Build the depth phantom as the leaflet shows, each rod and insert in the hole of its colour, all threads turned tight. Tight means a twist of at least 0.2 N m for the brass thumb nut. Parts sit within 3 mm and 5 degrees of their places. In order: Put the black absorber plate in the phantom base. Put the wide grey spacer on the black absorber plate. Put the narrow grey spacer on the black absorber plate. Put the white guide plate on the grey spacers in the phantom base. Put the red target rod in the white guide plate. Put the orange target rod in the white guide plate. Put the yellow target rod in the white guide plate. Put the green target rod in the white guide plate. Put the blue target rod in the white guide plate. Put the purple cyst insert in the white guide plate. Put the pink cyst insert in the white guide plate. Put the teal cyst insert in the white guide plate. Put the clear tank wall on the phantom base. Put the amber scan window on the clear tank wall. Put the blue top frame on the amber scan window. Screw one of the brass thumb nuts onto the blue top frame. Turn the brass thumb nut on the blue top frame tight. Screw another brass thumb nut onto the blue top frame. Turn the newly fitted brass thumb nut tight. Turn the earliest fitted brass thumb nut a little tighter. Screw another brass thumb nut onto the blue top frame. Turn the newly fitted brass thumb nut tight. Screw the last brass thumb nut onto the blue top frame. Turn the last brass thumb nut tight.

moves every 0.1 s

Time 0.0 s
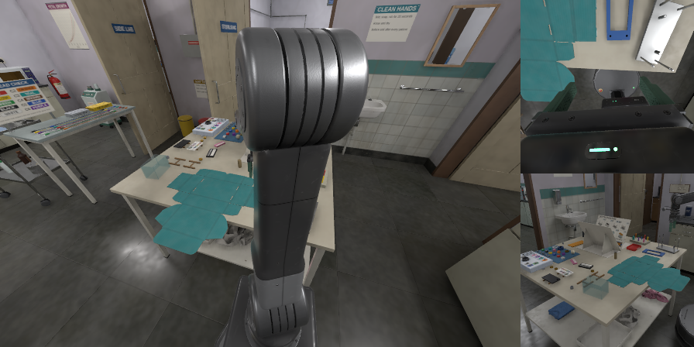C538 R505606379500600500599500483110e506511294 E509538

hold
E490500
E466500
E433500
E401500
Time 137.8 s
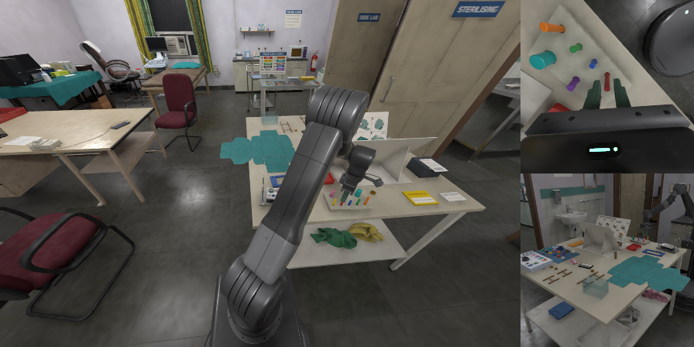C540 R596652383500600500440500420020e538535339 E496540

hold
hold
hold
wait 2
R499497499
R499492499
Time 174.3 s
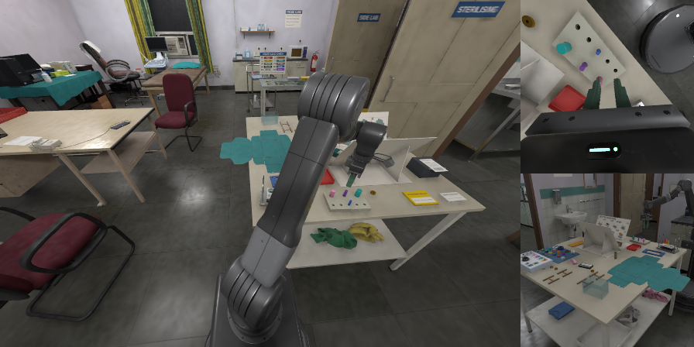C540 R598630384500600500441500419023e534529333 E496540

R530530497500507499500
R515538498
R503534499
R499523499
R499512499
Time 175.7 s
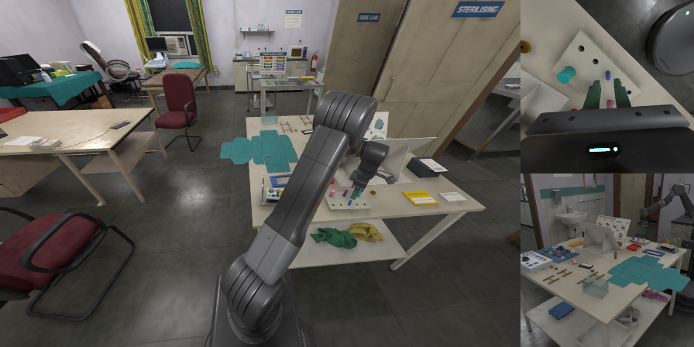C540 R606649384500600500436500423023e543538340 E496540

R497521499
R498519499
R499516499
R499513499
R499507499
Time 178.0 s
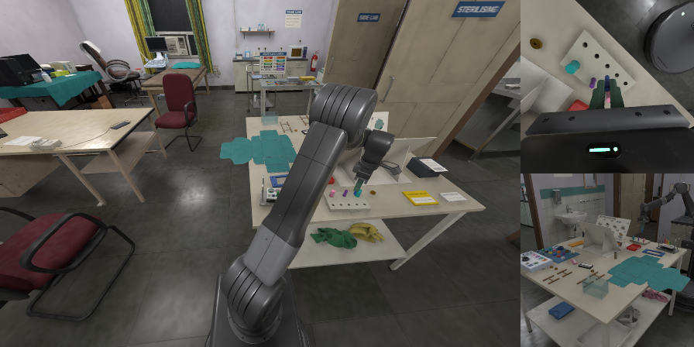C540 R605634384500600500436500423008e539532335 E496540

R479455501500496500500
R463472502500493500500
R450488503500490500500
R445497504500489500500
R445499504500489500500
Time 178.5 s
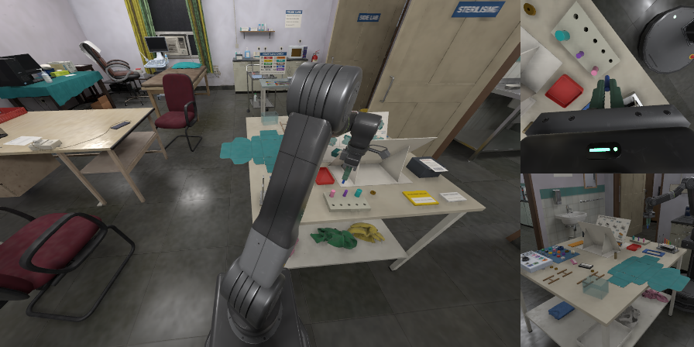C540 R585621386501600500447501415008e524523328 E496540

R445499504500489501500
R445499504500489501500
R444499504500489501500
R444500504500489500500
R444499504500489500500
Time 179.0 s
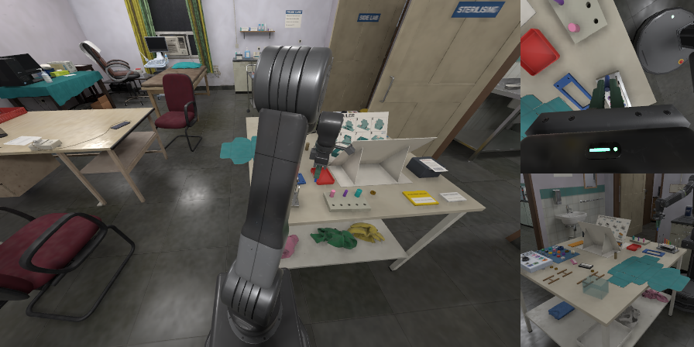C540 R556622388501600500466500406008e510517322 E496540

R444499504500489501500
R445499504500489501500
R445500504500489501500
R445501504501490501500
R448505504501490501500
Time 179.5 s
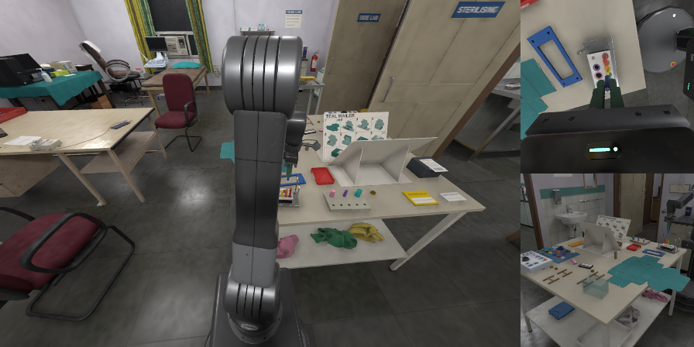C540 R527622391500600500486500401008e499514317 E496540

R461522503500492500500
R477539502500495500500
R490546501
R498542500
R500530499
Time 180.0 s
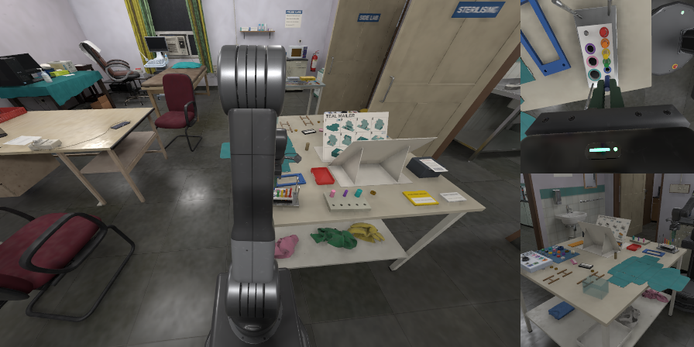C540 R515640392500600500494500400008e496518327 E496540

R500518499
R500508499
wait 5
R500500499
hold
hold
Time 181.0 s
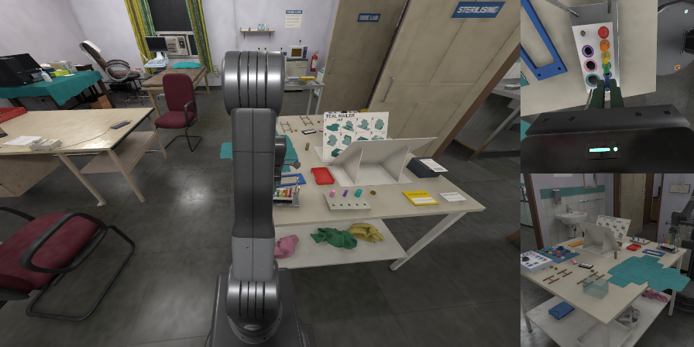C540 R515645392500600500494500400008e496520331 E496540

hold
R500504498
R500509498
R500512499
R500513500
R500514499
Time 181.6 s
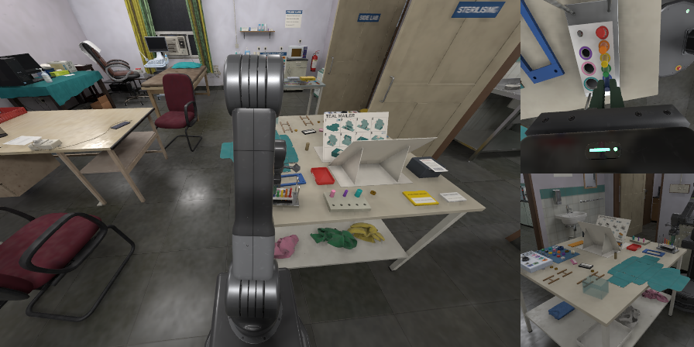C540 R515650392500600500494500400008e497521334 E496540

R500514499
R500508499
hold
hold
R500499499500500500514
hold
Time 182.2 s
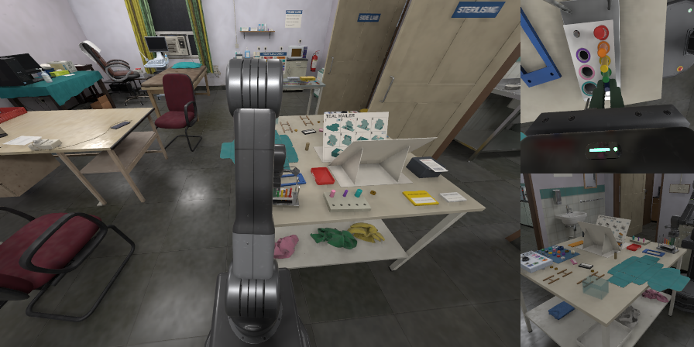C540 R516654392500600500494500400008e497523337 E496540

hold
hold
hold
hold
R500498499
R500490499
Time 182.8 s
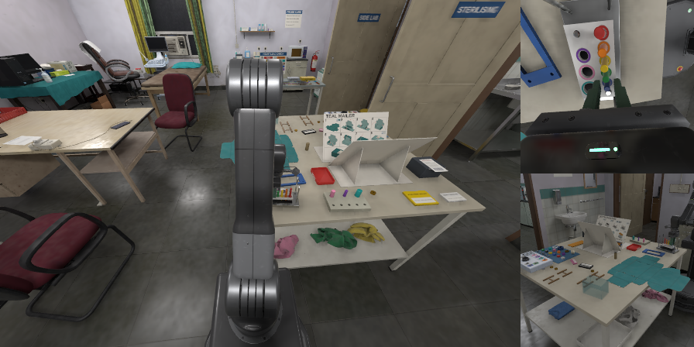C540 R516654392500600500494500400022e497523337 E496540

R500480499
R500464499
R502452499
R513452500500503500500
R528461501500505500500
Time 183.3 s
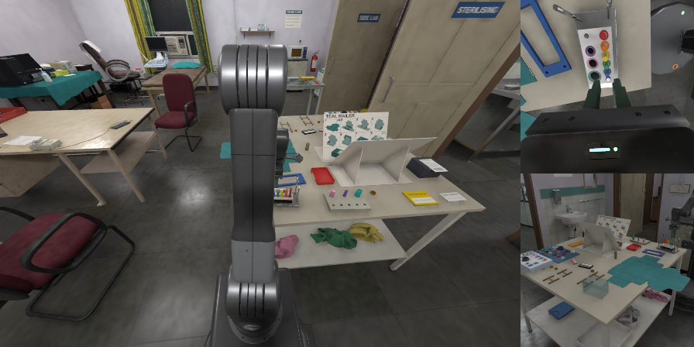C540 R518635392500600501492501400022e497517324 E496540

R543477502500508500500
R551491503500509500500
R555499504499510500500
R556500504499510500500
R556500503500510500500
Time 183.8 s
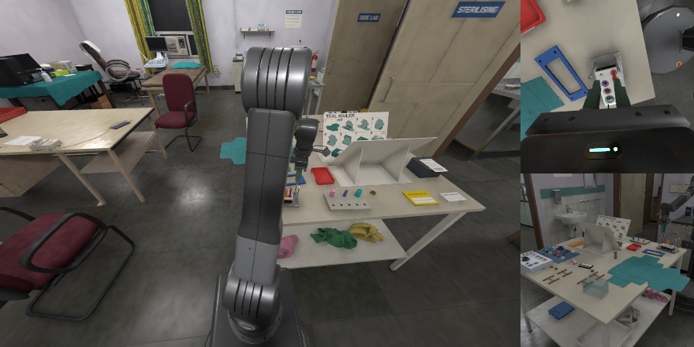C540 R544629394499600500476500403022e507519327 E496540

R555500503500510499500
R555500503500510499500
R555500503500510499500
R555499503500510499500
R554499503500510499500
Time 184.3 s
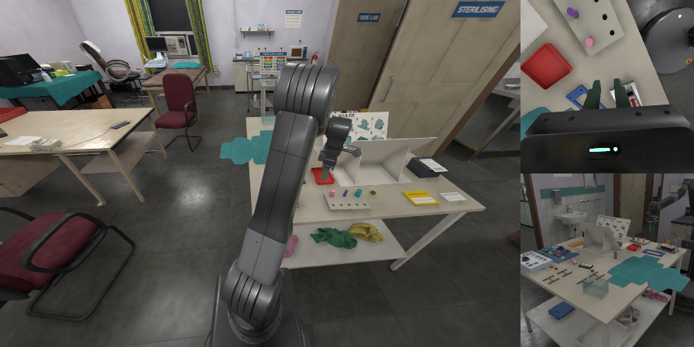C540 R574629396500600500458500409022e521525335 E496540

R554499503501510500500
R554501503501510500500
R552508503500510499500
R546517502500508499500
R529528501500505499500
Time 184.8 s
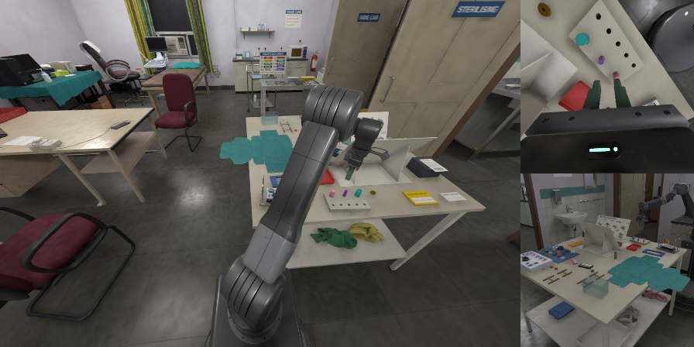C540 R602633398499600500443500418022e538537342 E496540

R513535500
R502530500500501499500
R499519499
R498508499
R499501499
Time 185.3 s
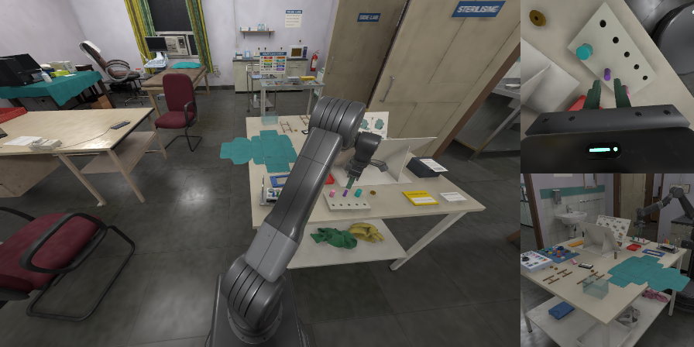C540 R605646398500600500441500419022e543542346 E496540

hold
hold
R499499499
hold
R498499499
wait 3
R499508499
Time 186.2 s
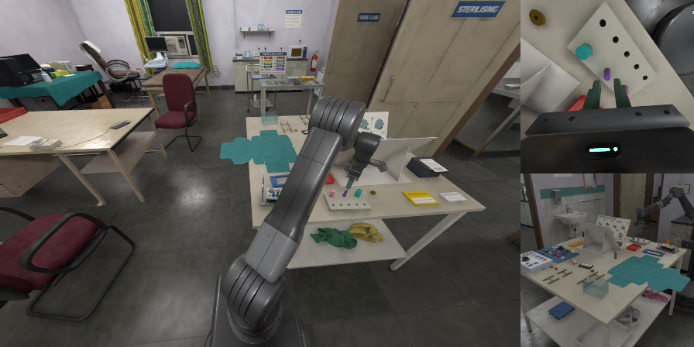C540 R605646398500600500441500419022e543542346 E496540

R499517499
R499521499
R499519499
R498516499
R499513499
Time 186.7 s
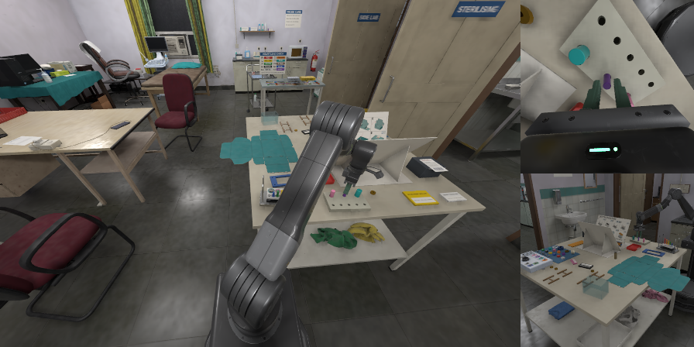C540 R605656398500600500441500419022e545546349 E496540

R499507500
hold
hold
hold
R499499499500500500478
hold
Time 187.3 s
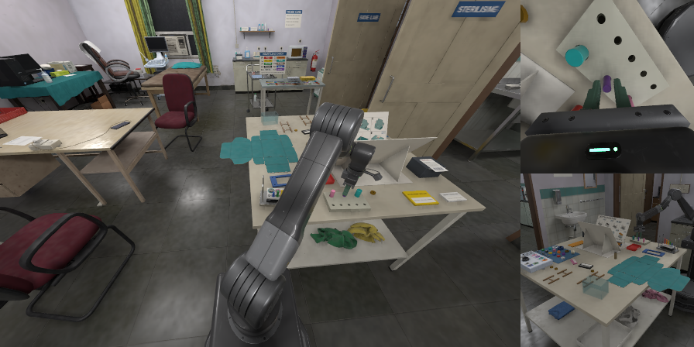C540 R605658398500600500441500419022e545547350 E496540

hold
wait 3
R500498499
R500497499
R499492499
R499486499
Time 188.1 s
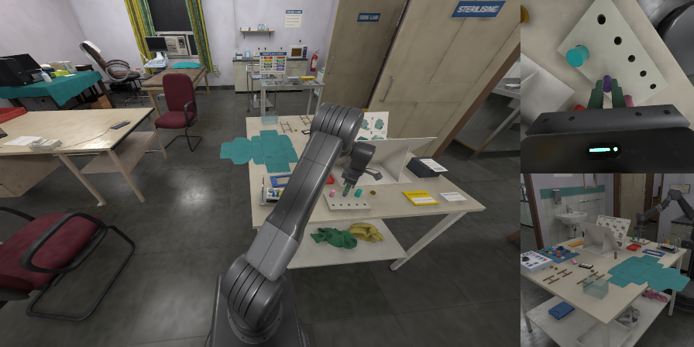C540 R605657398500600500441500419013e545547349 E496540

R499474499
R499460499
R499449499
R499445498
R495447499500499500500
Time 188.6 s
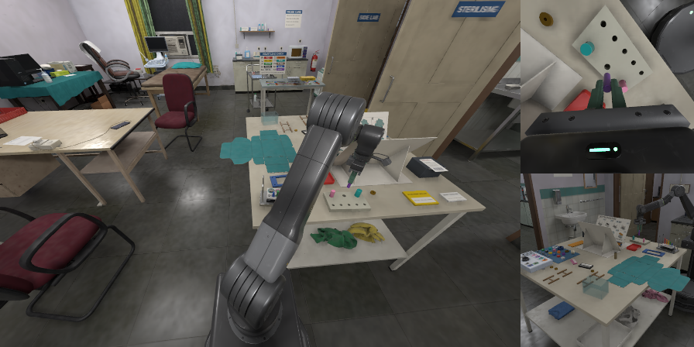C540 R605635398500600500441500419013e540539343 E496540

R487450499500497500500
R473462499500494500500
R457479500500491500500
R447493500500489501500
R445498500500489501500
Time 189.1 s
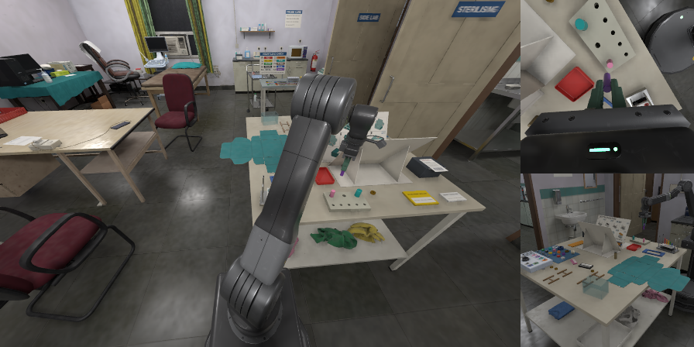C540 R589620398500600500452500413013e528528336 E496540

R445499499500489500500
R445499499500489500500
R445499500500488500500
R445499500500488501500
R445499500500489501500
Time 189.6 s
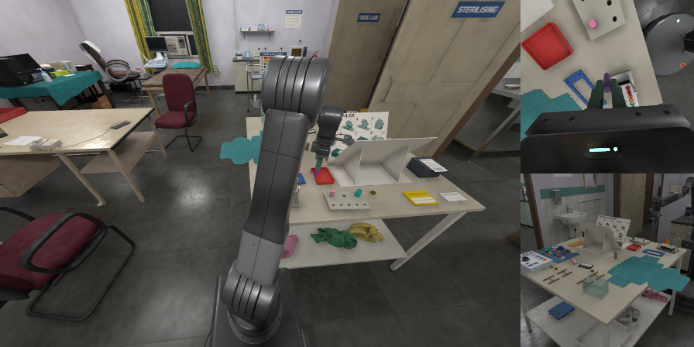C540 R560620399500600500471500404013e513521330 E496540

R445499499500489500500
R445500500500489500500
R445502500500488501500
R455513500500490501500
R471531499501494500500
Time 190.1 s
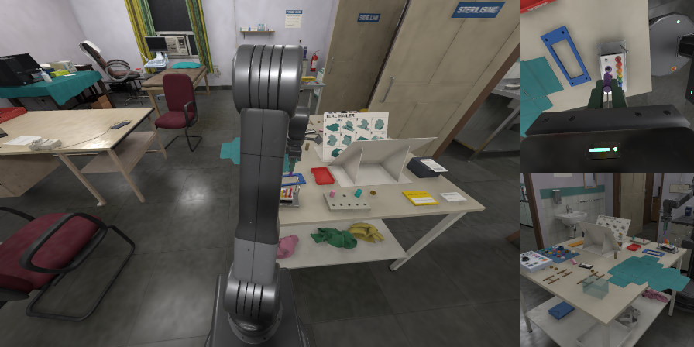C540 R532622400500600500491500400013e502517325 E496540

R486544499500497501500
R495545500500499501500
R499536500
R500524499
R500512498
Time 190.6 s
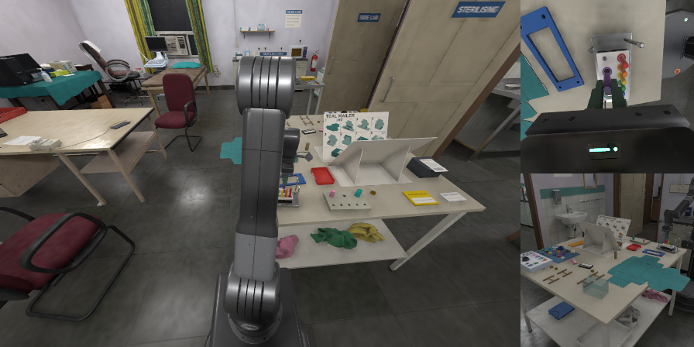C540 R528641400500600500494500400013e502522335 E496540

R500504498
hold
hold
hold
R499504500
R499509500
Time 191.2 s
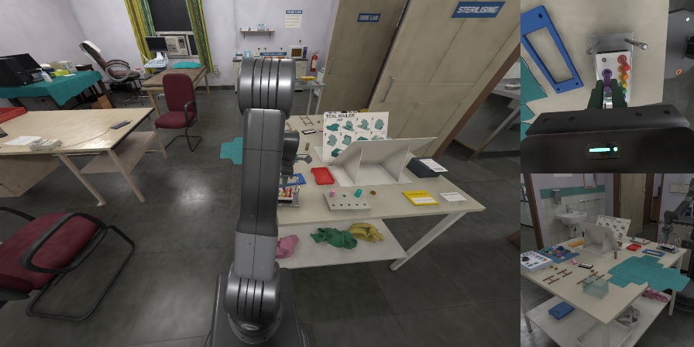C540 R528645400500600500494500400013e502523336 E496540

R500512500
R500513499
R500514499
R500514499
R500508499
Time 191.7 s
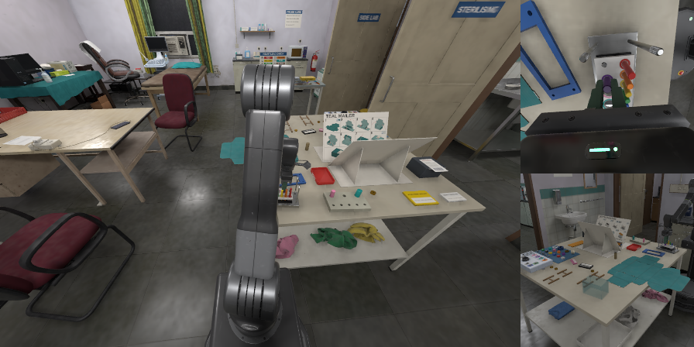C540 R528651400500600500494500400013e503525341 E496540

hold
hold
R499499499500500500510
hold
hold
hold
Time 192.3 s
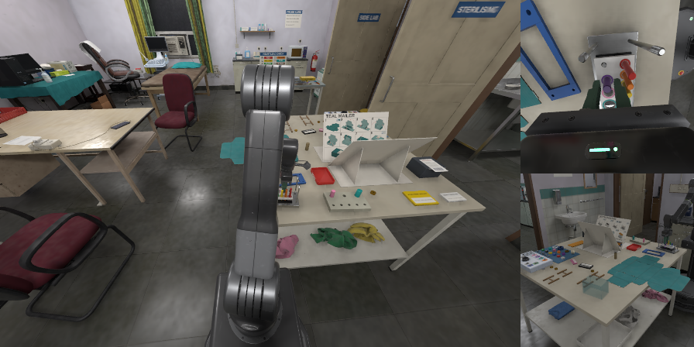C540 R528652400500600500494500400023e503526342 E496540

R500494499
R500485499
R501470499
R502454499
R512452498500503500500
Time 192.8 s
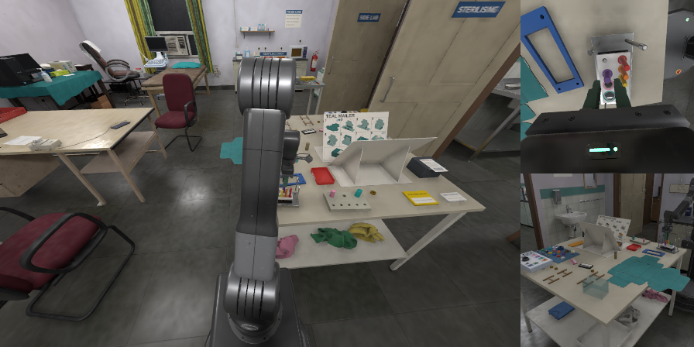C540 R529640400500600500494500400023e502521334 E496540

R529461498500507500500
R545477498500510500500
R554490498500512500500
R557498498500513499500
R558500498500513499500
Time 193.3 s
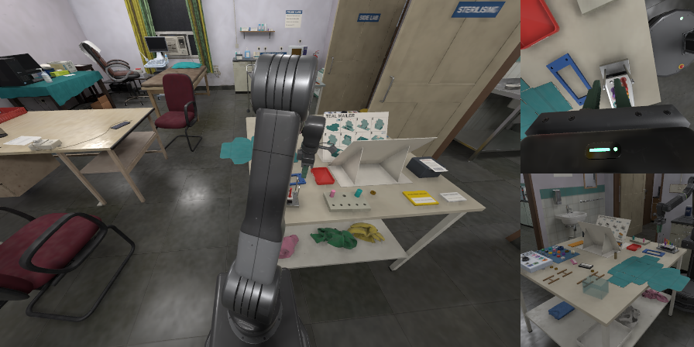C540 R552629399500600500475500403023e511521331 E496540

R557500498500513500500
R557500498500513500500
R556503498500513499500
R554509497500513499500
R543520498500510499500
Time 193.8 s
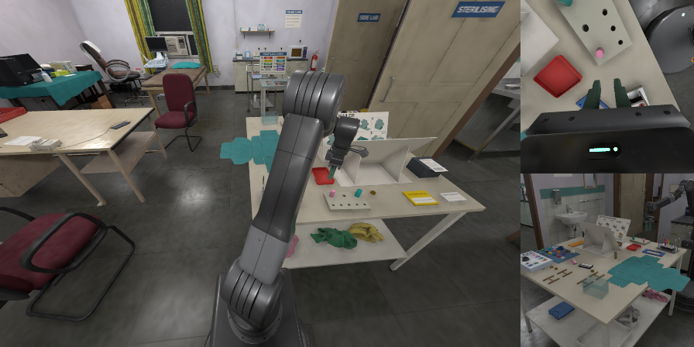C540 R582631398499600500453500412023e527529338 E496540

R524534498500506499500
R508536499
R501527499
R499514499
R499505499
